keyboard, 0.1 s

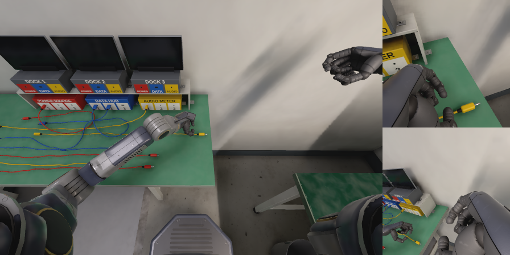R 383 268 373, -81 56 -16, -20 0 98, 11, tips 17 29 107, 18 66 108, 6 43 74, -10 40 66, -22 39 60. L 10 564 400, 50 87 0, 0 0 -100, 8, tips 17 -31 107, 18 -63 108, 7 -44 74, -10 -41 66, -21 -39 59. Base. Head 0 54. Camera 1411, 0 81 59, 100 0 0

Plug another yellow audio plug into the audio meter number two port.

L> d7 f8 e1
